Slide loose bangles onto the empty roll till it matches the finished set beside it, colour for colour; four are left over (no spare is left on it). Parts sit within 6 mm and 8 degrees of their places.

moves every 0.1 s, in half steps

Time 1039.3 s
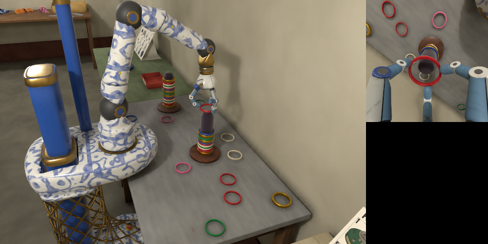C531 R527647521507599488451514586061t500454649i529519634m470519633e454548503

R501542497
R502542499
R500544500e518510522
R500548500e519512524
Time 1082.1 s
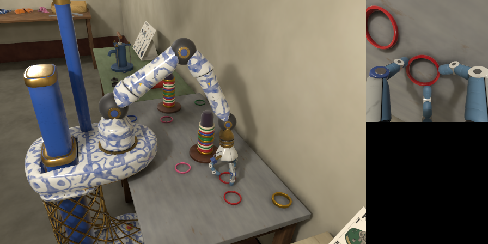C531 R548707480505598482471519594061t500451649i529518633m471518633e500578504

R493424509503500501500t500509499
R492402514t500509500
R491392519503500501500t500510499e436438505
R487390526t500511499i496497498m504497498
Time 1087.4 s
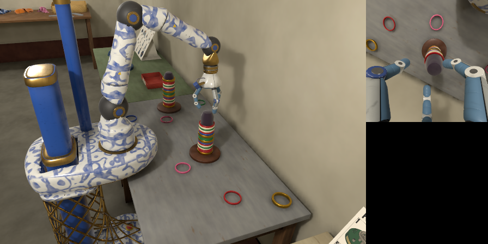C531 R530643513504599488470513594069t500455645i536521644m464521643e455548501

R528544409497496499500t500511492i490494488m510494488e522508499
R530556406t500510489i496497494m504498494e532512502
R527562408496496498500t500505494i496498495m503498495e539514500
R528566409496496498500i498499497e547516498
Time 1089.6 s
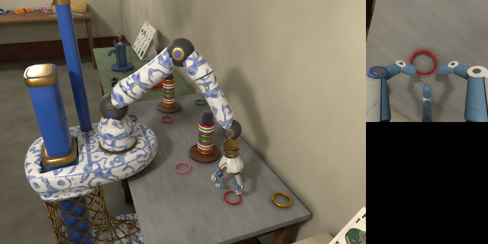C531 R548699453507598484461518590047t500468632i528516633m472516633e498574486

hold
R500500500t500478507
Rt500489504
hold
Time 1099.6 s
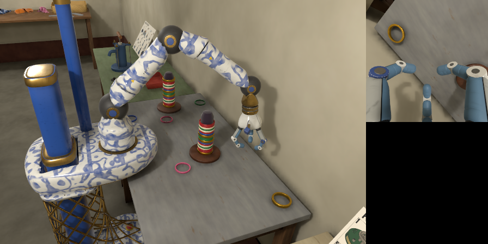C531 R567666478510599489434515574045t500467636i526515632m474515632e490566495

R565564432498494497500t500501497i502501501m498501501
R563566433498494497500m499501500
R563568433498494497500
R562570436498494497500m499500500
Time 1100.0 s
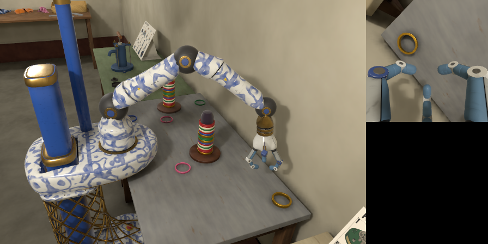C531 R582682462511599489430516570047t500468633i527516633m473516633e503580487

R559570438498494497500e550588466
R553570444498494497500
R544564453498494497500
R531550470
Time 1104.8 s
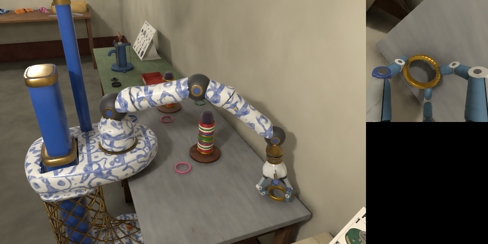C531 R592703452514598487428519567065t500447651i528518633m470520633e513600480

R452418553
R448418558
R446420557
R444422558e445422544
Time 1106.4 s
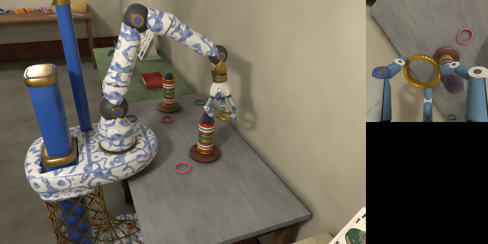C531 R540646506514598488428519567065t500447651i528518633m470520633e459549500

R432484574
R441496565499500503500
R457504546
R475506529
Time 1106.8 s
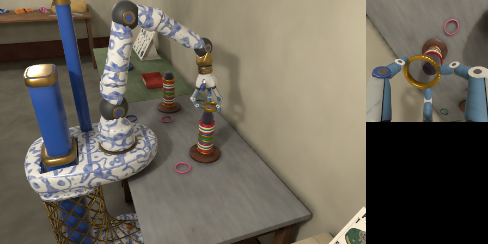C531 R528644520514598487428519567065t500447651i528518633m470520633e451547499

R489504513
hold
R498500501
hold
hold
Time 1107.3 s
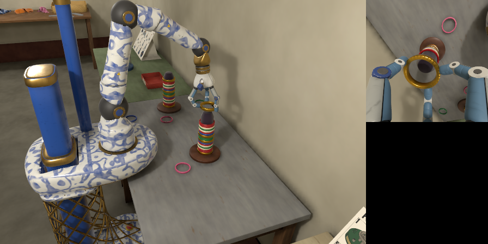C531 R526645521513598487428518567065t500447651i528518633m470520633e451547499

hold
R499516498
R496532498
R496540498
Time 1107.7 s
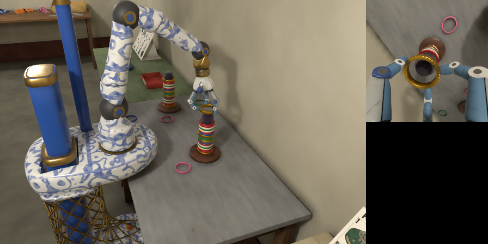C531 R526649521513598488428518567065t500447651i528518633m470520633e452547500

R497540499
R499542498
R500540500
R500536500
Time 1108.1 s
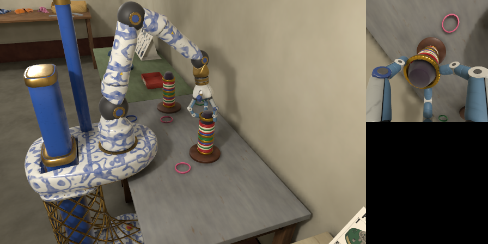C531 R526658521513598487428518567065t500447651i528518633m470520633e456549502

R500526500
R500514500
hold
hold
hold
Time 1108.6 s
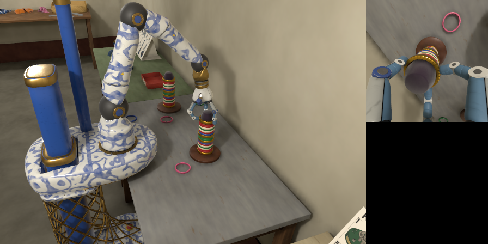C531 R526660521513598488428518567065t500447651i528518633m470520633e458549504

Rt500505500i499499500m502497499
R500496500t500501500i499500500m501500500
R500494500t500499500i501500501m499501501
R500490500t500499500i502501502m498501502
R500476500t500498500i503501503m498501503
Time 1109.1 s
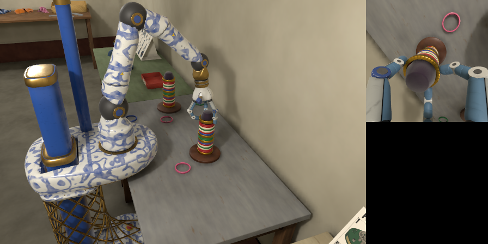C531 R526659521513598488428518567069t500445651i529519634m469521634e457549503

R499458498t500497500i503502504m497501504
R499436498t500488499i510505511m490504511
R499416498t500481497i519509510m483508509
R495404499t500484497i521510507m481509507
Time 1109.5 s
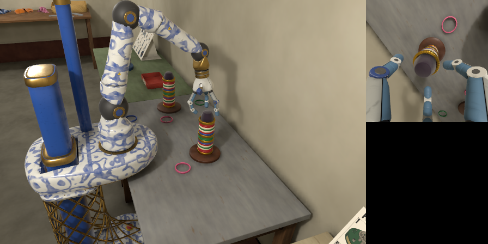C531 R526647521514598488428518567093t500433650i541525645m458526645e451547499

R485402495t500491497i514507502m487506502
R462414487t500498498m494502500
R439430480t500502499
R419452473t500504500
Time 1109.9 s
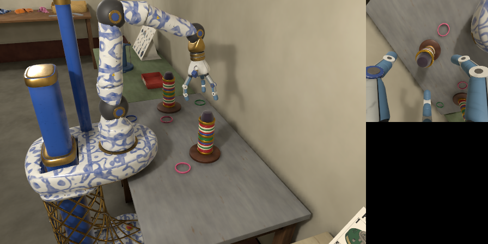C531 R518628519514598488428519567117t500426647i554532647m446532646e439545491

R413472470t500504500e425500440
R425484475t500504500
R442490481t500504500
R461494488t500504500
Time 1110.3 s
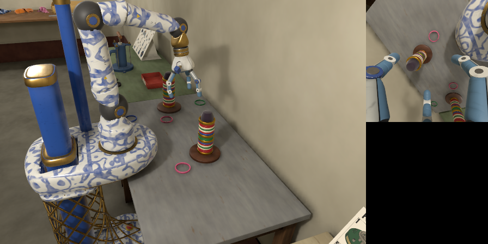C531 R503624513514598488428519567113t500431647i554532647m446532646e425546480

R475496494t500505500
R488498495t500505500
hold
hold
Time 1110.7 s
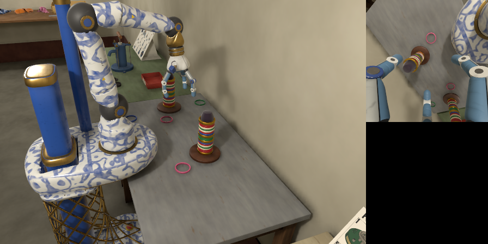C531 R499623512514598488428518567110t500437647i554532647m446532646e423546478

hold
hold
hold
hold
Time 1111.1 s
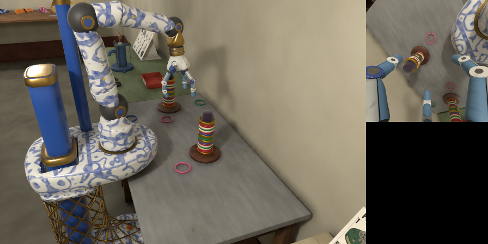C531 R500623512513598488428518567109t500437647i554532647m446532646e423546478

hold
hold
hold
hold
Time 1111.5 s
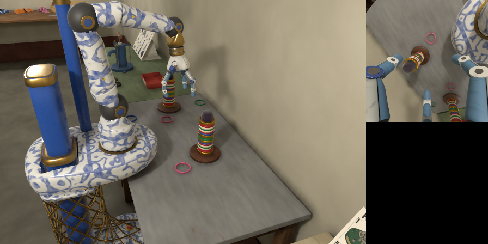C531 R500623512513598488428518567109t500437647i554532647m446532646e423546478

done
